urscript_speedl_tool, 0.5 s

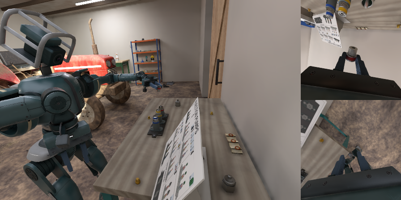R -254 322 354, 1 100 0, -77 1 -64, 37. L 30 265 929, 55 23 -80, 82 1 57, 29. Base. Camera 495, -3 35 93, 100 9 0

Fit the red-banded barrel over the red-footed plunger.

speedl(in_tool([0.000, 0.000, 0.000, 0.00, 0.00, 0.00]), a=5) # right
rq_move(168) # right
speedl(in_tool([0.114, 0.006, 0.020, 0.34, -0.30, 0.03]), a=5) # left
rq_move(200) # left
set_base([0.000, 0.000, 0.000])
